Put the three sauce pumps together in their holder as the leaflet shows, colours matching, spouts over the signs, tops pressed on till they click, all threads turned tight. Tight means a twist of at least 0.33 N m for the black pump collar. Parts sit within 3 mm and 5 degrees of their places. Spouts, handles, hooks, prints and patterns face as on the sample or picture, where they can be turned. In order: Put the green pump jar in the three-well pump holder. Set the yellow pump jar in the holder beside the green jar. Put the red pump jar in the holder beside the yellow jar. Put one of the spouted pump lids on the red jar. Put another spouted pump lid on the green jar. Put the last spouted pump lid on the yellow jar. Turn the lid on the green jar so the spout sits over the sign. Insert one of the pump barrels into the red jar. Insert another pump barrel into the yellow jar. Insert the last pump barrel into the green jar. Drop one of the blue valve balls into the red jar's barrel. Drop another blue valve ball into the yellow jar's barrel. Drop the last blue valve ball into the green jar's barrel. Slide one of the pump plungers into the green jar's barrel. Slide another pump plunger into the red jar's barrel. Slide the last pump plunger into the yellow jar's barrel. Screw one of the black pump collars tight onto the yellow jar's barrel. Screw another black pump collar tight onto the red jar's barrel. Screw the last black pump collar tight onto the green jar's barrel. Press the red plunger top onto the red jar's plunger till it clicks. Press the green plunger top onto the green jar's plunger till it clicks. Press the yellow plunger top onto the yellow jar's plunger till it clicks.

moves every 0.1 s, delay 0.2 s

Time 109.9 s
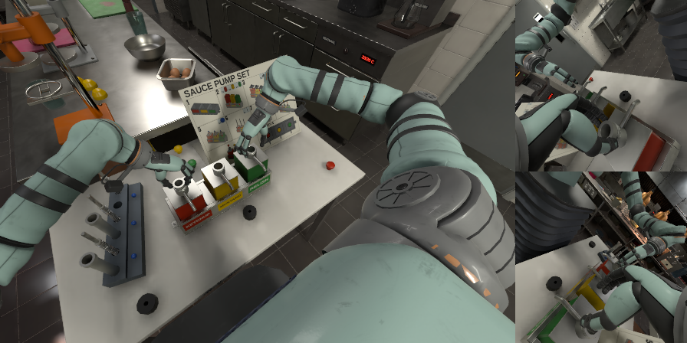C554 R502613351500600500422500437049t513508605i518570606m503570605e581568334 L453618326500600499406500465028t513483604i518442606m503442605e405583253 E464551

R516513461 L485484492t500512500i500487500m500488500
R513511467 L472487487t500509500
R510508474 L462491483m500494500
R507505481 L455496480t500501500
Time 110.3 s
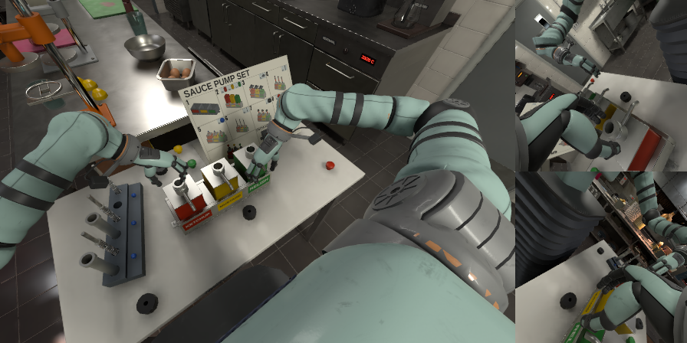C554 R509620334500600500422500437049t513508605i518570606m503570605e592567327 L448612324500600500406500465047t512491605i518431606m503432605e402580252 E464551

R505503486 L452499479500500500500
R503501491 L451501478
R502500495 L452504478
L454506479
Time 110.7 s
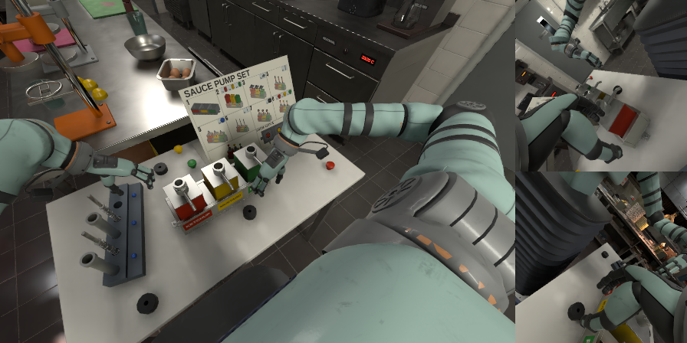C554 R513622326500600500422500437049t513508605i518570606m503570605e597566324 L428611316500600500406500465053t512494605i518428606m503428605e392579242 E464551

L458508481
L465510484
L474511488
L484511492
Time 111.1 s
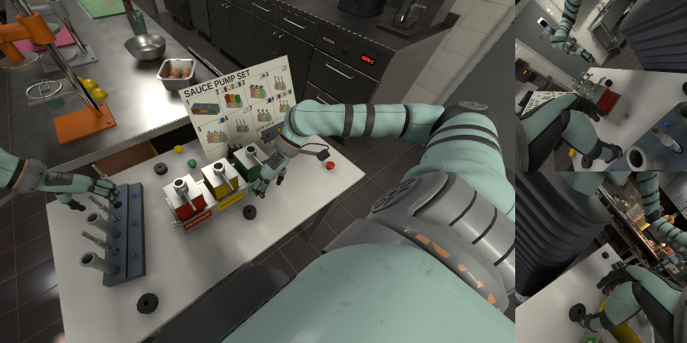C554 R513623326500600500422500437049t513508605i518570606m503570605e598565323 L408615308501600500406501465053t512494605i518428606m503428605e386579231 E464551

L492510495
L497506497
L499503499
L500501499
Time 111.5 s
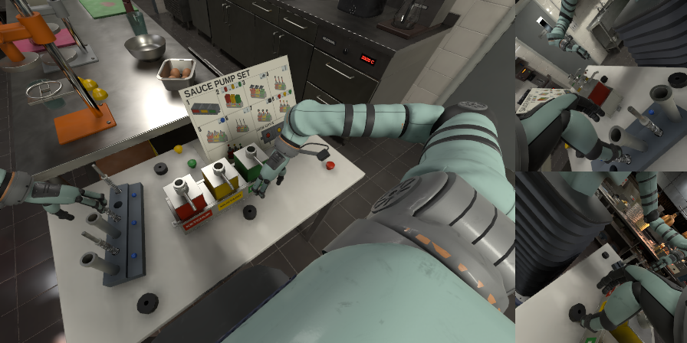C554 R513623326500600500422500437049t513508605i518570606m503570605e598565323 L402620305500600500406500465053t512494605i518428606m503428605e385581228 E464551

hold
hold
L500503499t500497500i500501500m500503500
L500508499t500495500i500503500m500505500
